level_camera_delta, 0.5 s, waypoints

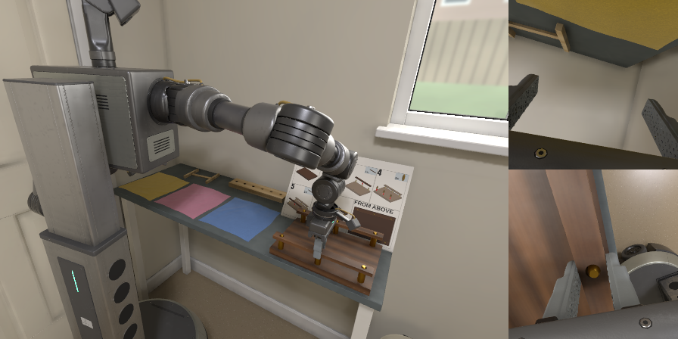R 209 506 635, 0 100 0, -53 0 -85, 27. L -474 461 1226, 44 50 75, -88 6 48, 110. Base. Camera 576, 1 37 93, 100 -3 0

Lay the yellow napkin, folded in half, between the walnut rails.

R500497500500500500518 L500497500 B500500500
